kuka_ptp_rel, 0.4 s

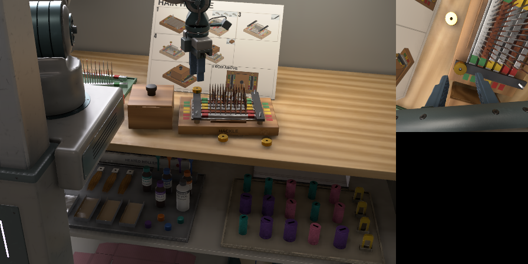R joints -18 79 -74 103 82 72 155, 507 -248 116, 0 0 -100, -85 -53 0, 44. Torso joints 585. Base. Camera -883 -466 716, 86 13 -49, 16 -99 2

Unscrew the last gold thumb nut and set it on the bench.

PTP_REL {A1 0.72, A2 1.62, A3 2.35, A4 -0.84, A5 1.83, A6 -1.88, A7 -0.08}
